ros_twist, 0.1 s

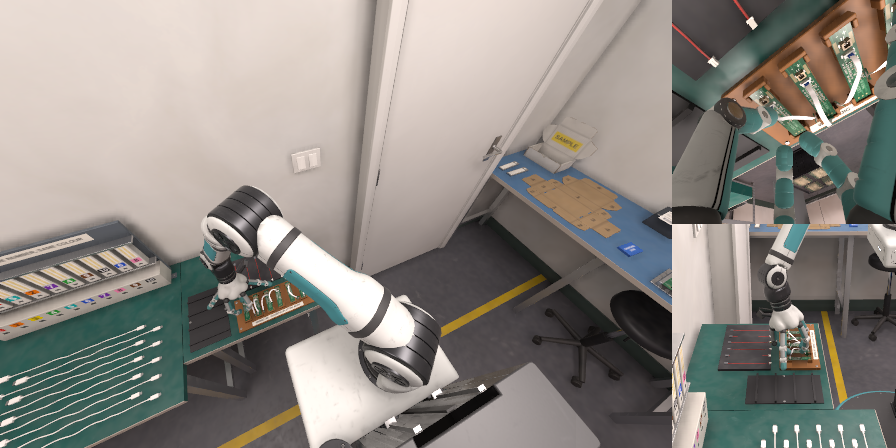R 448 347 856, -28 0 -96, -96 -1 28, 32, tips 0 -24 146, 113 -36 129, 14 19 147, -14 20 147, -113 -37 129. Base. Camera 13 159 1731, 58 -26 -77, -40 -92 0

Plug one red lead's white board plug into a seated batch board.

twist: {linear: {x: -0.008, y: 0.001, z: 0.051}, angular: {x: 0.03, y: -0.27, z: 0.00}}
gripper: {position: 0.031}
thumb: {thumb_x: 0.000, thumb_y: 0.000, thumb_z: 0.000}
index: {index_x: 0.000, index_y: 0.000, index_z: 0.000}
middle: {middle_x: 0.000, middle_y: 0.000, middle_z: 0.000}
ring: {ring_x: 0.000, ring_y: 0.000, ring_z: 0.000}
little: {little_x: 0.000, little_y: 0.000, little_z: 0.000}
cmd_vel: {linear: {x: 0.000, y: 0.000}, angular: {z: 0.00}}
